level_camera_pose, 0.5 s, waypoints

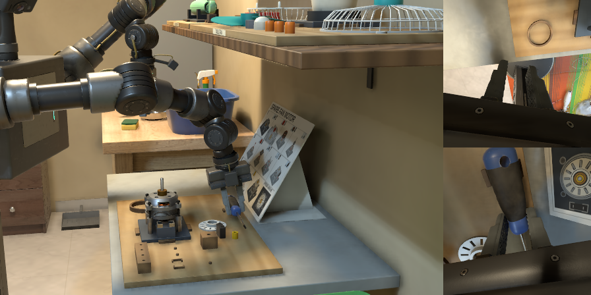R 31 518 1534, 17 98 3, 97 -17 18, 27. L -222 277 1690, 0 100 0, -16 0 -99, 27. Base. Camera 558, 0 22 97, 100 1 0
R508630634517598503597483518027 L445569673500600500484500401027 B500500500

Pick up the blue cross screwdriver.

R495609627509597522597486519000 L444569673
